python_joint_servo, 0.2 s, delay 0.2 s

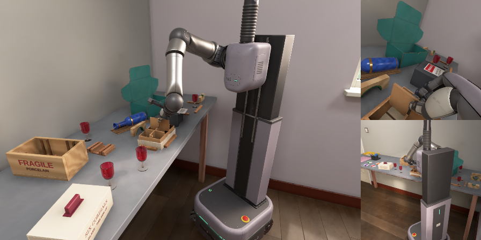R joints 114 -3 29 89 121 89 29, 442 -142 95, 24 -47 -85, -75 -64 14, 0, tips 13 32 104, 18 44 106, 3 43 104, -11 40 102. Torso joints 766. Base. Camera 886 632 468, -54 -75 -39, -81 59 0
arm.servo_j([1.984, -0.048, 0.503, 1.547, 2.111, 1.553, 0.506])
arm.gripper.move(0.000)
arm.move_thumb(0.013, 0.032, 0.104)
arm.move_index(0.018, 0.044, 0.106)
arm.move_middle(0.003, 0.043, 0.104)
arm.move_ring(-0.011, 0.040, 0.102)
torso.move(0.766)
base.move(0.000, 0.000, 0.000)

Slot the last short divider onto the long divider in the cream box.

arm.servo_j([1.971, -0.049, 0.498, 1.540, 2.106, 1.547, 0.508])
arm.gripper.move(0.001)
arm.move_thumb(0.013, 0.046, 0.099)
arm.move_index(0.017, 0.032, 0.101)
arm.move_middle(0.003, 0.043, 0.103)
arm.move_ring(-0.010, 0.037, 0.101)
